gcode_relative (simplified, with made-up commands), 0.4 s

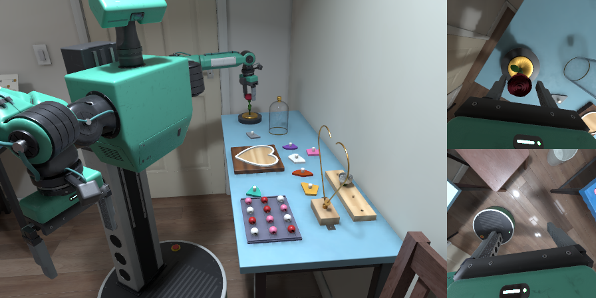R 343 -463 285, 0 0 -100, 0 -100 0, 110. L 57 805 136, 4 2 -100, 87 -50 3, 66. Base. Camera 760 -679 654, -46 77 -45, 87 49 -5

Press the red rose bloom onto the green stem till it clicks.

T2 G91 G1 X2.7 Y-1.6 Z20.9
